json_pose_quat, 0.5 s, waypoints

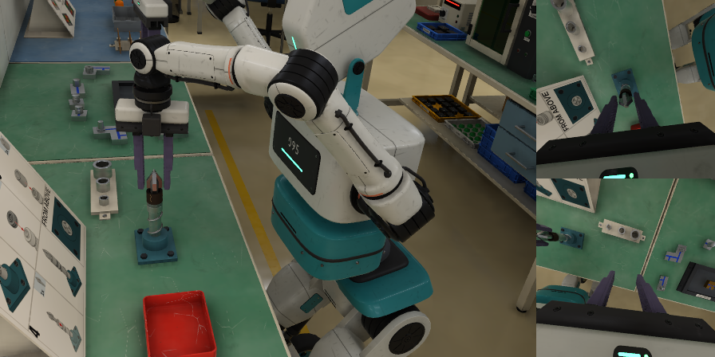R 361 -329 287, 0 0 -100, 0 -100 0, 50. L 420 -53 163, 0 0 -100, -95 30 0, 38. Base. Camera 631 879 747, -38 -77 -51, -92 39 9
{"right": {"position": [0.361, -0.329, 0.287], "rotation": [0.001, 1.000, 0.000, 0.002], "gripper": 0.050}, "left": {"position": [0.420, -0.053, 0.163], "rotation": [0.000, 0.592, -0.806, 0.001], "gripper": 0.038}, "base": [0.000, 0.000, 0.000]}

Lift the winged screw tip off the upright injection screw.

{"right": {"rotation": [0.001, 1.000, 0.000, 0.001]}, "left": {"rotation": [0.001, 0.137, -0.991, -0.001]}}
